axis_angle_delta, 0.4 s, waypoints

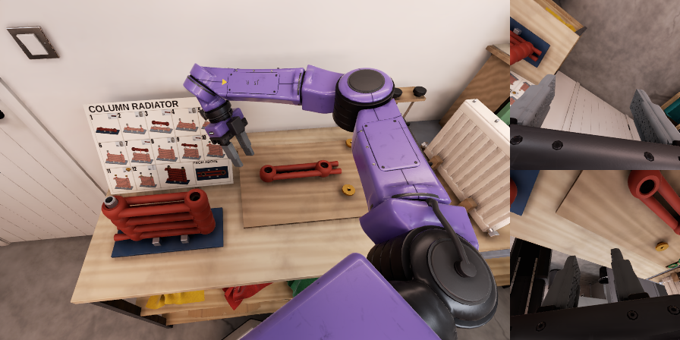R 492 -246 211, -47 -18 -87, 36 -93 0, 40. L 469 372 460, 0 0 -100, 0 100 0, 94. Base. Head -33 52. Camera 114 -41 696, 52 -34 -78, -54 -84 0

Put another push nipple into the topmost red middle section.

right position: -2.1 -10.6 -2.0; rotation: 0.00 -0.01 -1.00 38.9
left position: 0.0 0.0 -0.1; rotation: 0.78 -0.57 0.26 0.1
base: 0.0 0.0 0.0
head: 0.1 0.0
